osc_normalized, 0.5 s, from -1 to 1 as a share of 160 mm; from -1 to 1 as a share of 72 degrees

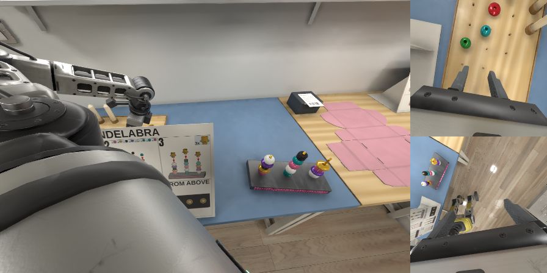R 346 -312 523, 0 0 -100, 0 -100 0, 110. L 201 551 85, -30 30 -91, 71 71 0, 44. Base. Head 44 48. Camera 97 55 516, 48 47 -74, 70 -72 0

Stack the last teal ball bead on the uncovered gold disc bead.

[0.000, 0.000, 0.000, 0.000, 0.000, 0.000, -1.00, -0.482, 0.481, -0.082, -0.002, 0.002, 0.122, 0.19, 0.000, 0.000, 0.000, 0.000, 0.000]
